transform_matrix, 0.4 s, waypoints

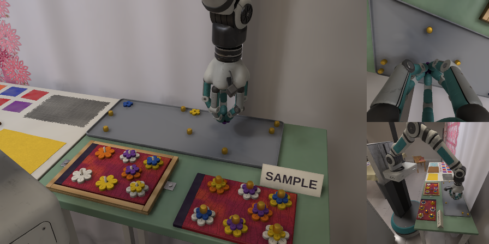R 663 29 67, 2 3 -100, 24 97 3, 12, tips 0 -13 145, 15 -5 147, 9 12 146, -8 12 146, -14 -5 147. Base. Camera 65 -366 491, 63 56 -53, 65 -76 -3
matrix: -0.970 0.243 0.015 0.663 0.243 0.970 0.031 0.029 -0.007 0.033 -0.999 0.067; gripper: 0.012; thumb: 0.000 -0.013 0.145; index: 0.015 -0.005 0.147; middle: 0.009 0.012 0.146; ring: -0.008 0.012 0.146; little: -0.014 -0.005 0.147
base: 0.000 0.000 0.000

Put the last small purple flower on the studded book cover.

matrix: -0.970 0.244 0.002 0.510 0.244 0.970 0.017 0.068 0.002 0.017 -1.000 0.078; gripper: 0.000; thumb: 0.000 -0.013 0.146; index: 0.010 -0.003 0.144; middle: 0.007 0.009 0.144; ring: -0.006 0.008 0.144; little: -0.008 -0.003 0.144
